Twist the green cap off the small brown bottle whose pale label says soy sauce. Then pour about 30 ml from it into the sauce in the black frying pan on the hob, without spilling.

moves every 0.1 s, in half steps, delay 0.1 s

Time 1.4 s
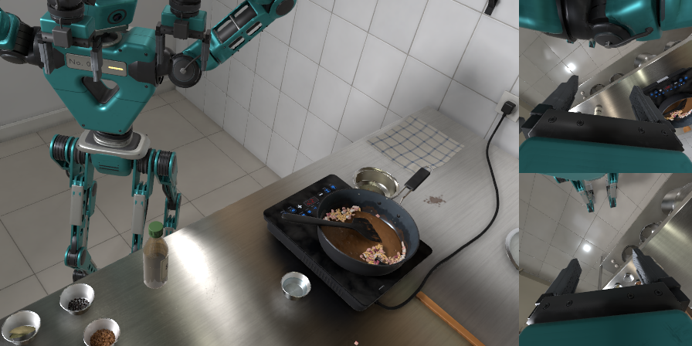C540 R417649491500600500600500494094e347610506 L474649518501600499600499494094e527617564

hold
L501504494501496502500
L505512487503492508500
L512526472503482515500
L517538457506472523500
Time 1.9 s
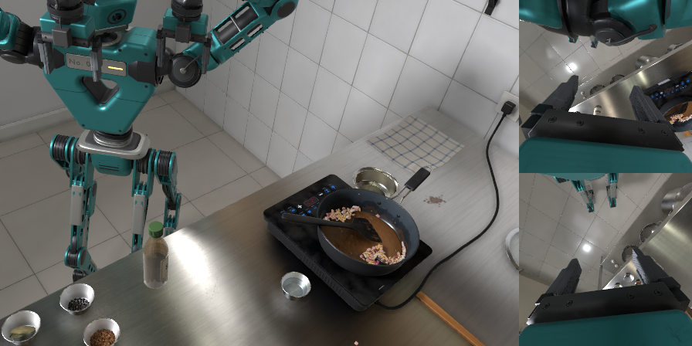C540 R417649491500600500600500494094e347610506 L474651516496600501600504499094e528618563

L522548444508464529500
L526556431506458534500e551566475
L528560428507454539500e549576479
L527560426509454538500
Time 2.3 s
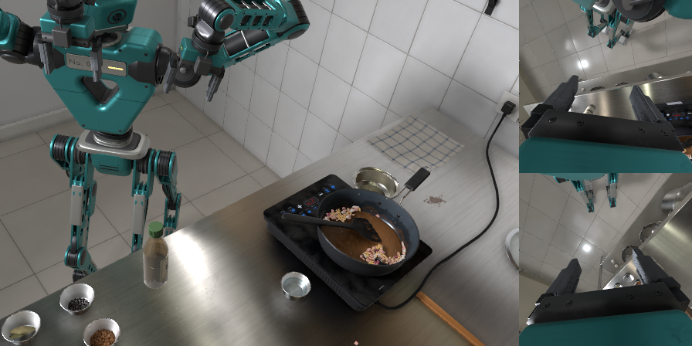C540 R417649491500600500600500494094e347610506 L480662503472596502592526528094e538629557

L524556428509454538500
L517548433509452538500e523560501
L508540441509452538500e508530519
L501530448508452536500e499508527
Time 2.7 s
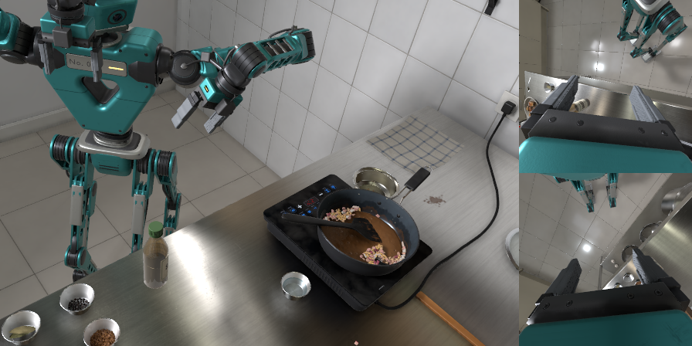C540 R418649491500600500600500494094e347610506 L484674487446584494565547559094e545645555

L497524453508452536500
L494522456509452538500
L494520456507454539500
L493520458507454539500
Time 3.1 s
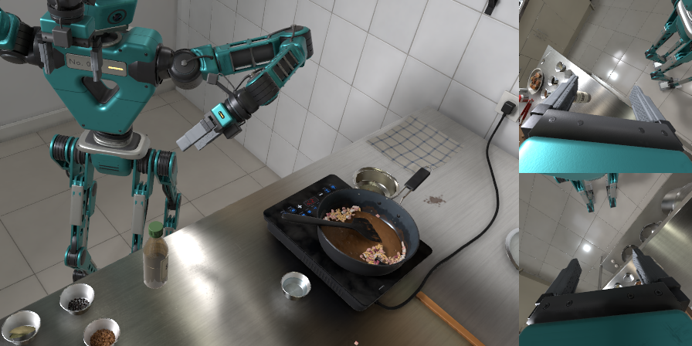C540 R417649491500600500600500494094e347610506 L483680477429566476524555580094e545646560

L495520457509452538500
L497520456510452537500
L497520456509454538500
L498520458509454538500
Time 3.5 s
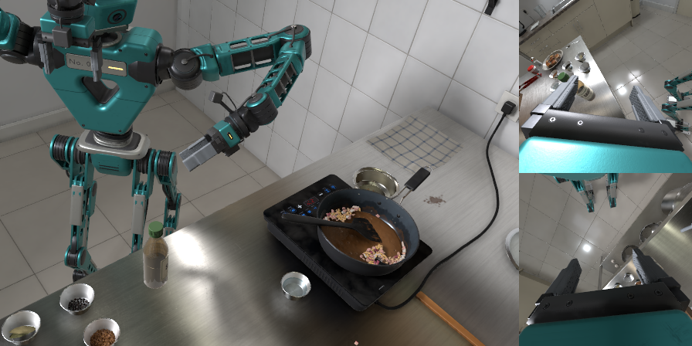C540 R417649491500600500600500494094e347610506 L482684467425547453478550584094e545647563

L500522457508454536500
L501522456509452538500
L502522457509454538500
L502522460509456535500
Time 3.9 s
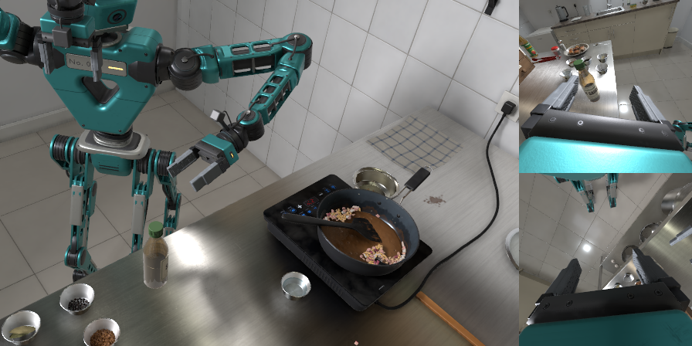C540 R417649491500600500600500494094e347610506 L482689458435529430438532571094e546653562

L504524463510458532500
L503526469506464527500
Re502500499 L500528471504470524500e506556474
Re502500499 L499538470505474521500e505538461
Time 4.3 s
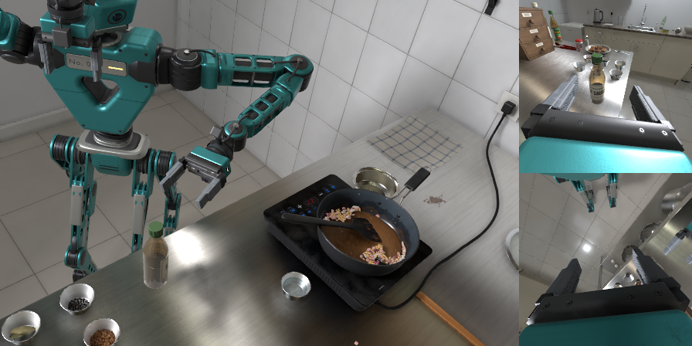C540 R417649491500600500600500494094e347610506 L483694450452520415415511551094e549667558

L499552470504478517500e502524450
L498558475504486509500e502504443
L495558482e501492444
L494548487501498502500
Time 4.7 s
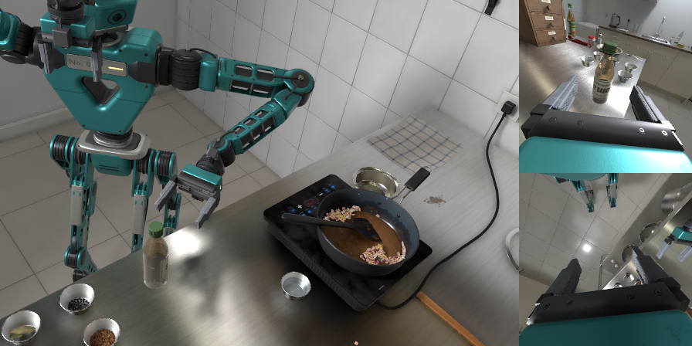C540 R417649491500600500600500494094e347610506 L482705444462518409408501539094e550672547

L495532493
L498518497
hold
hold
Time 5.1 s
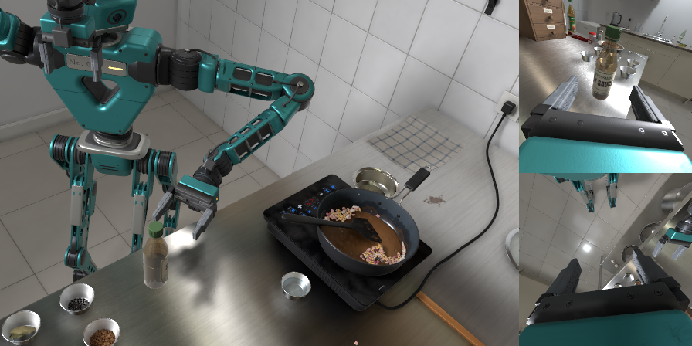C540 R417649491500600500600500494094e347610506 L481711442462517409408500538094e549671540

hold
L497502488500500500497
L489506473500500500495
L480512453
L474514438500500500494
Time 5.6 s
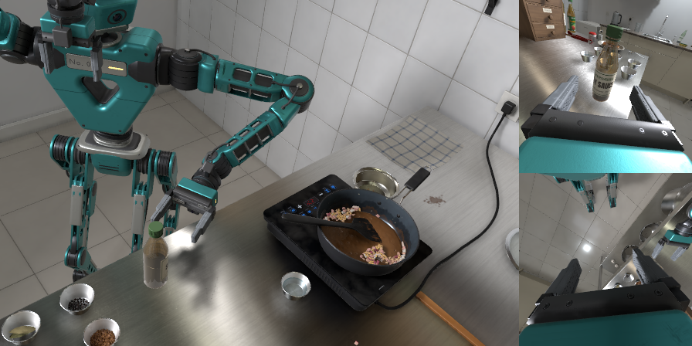C540 R417649491500600500600500494094e347610506 L480712440462518409408500538091e549671536

L473516432
L474516433500500500494
L476512444
L481510457500500500494
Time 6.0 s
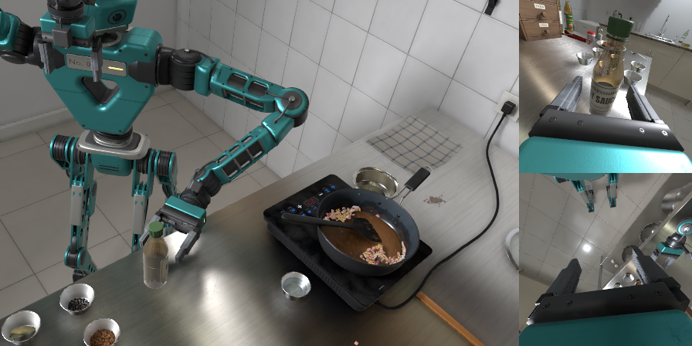C540 R417649491500600500600500494094e347610506 L474715425462517409408500539079e544671518

L488506472
L493502483
hold
hold
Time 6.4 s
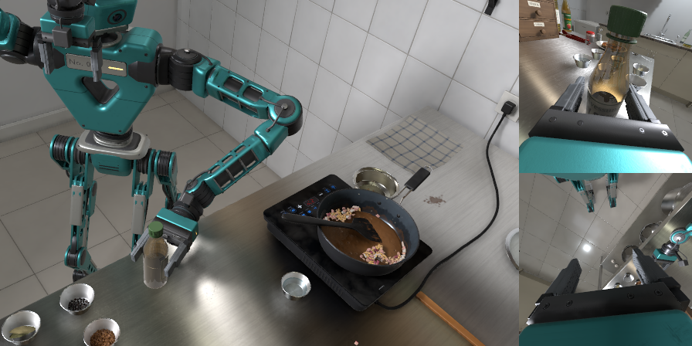C540 R417649491500600500600500494094e347610506 L471717418462517409408500539073e541672510

L500500500
L500500500500500500494
hold
hold
L500500500500500500494
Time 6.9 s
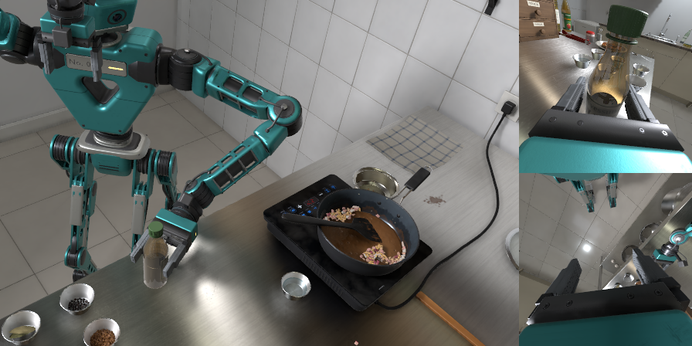C540 R417649491500600500600500494094e347610506 L471717418462517409408500539067e540672510

hold
L500500500500500500494
hold
L500500500500500500494
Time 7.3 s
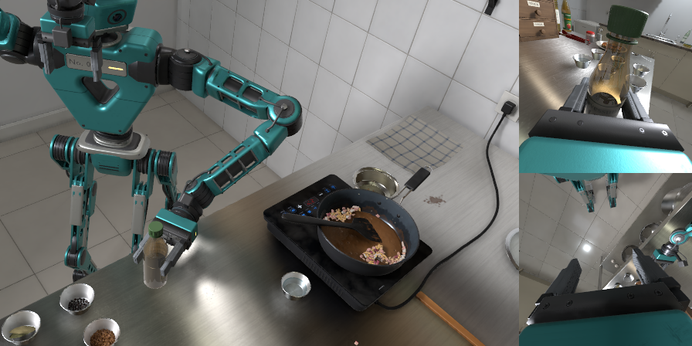C540 R417649491500600500600500494094e347610506 L471717418462517409408500539057e540672510

hold
hold
hold
L500500500500500500494
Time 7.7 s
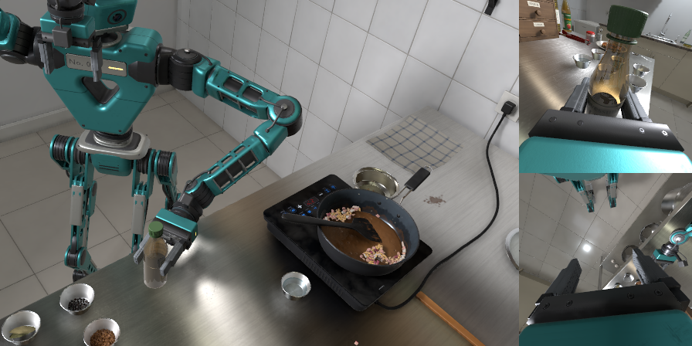C540 R417649491500600500600500494094e347610506 L471717418462517409408500539055e540672510

hold
hold
R506502491499506498494 L500494500
R515506480498514497489 L500484500
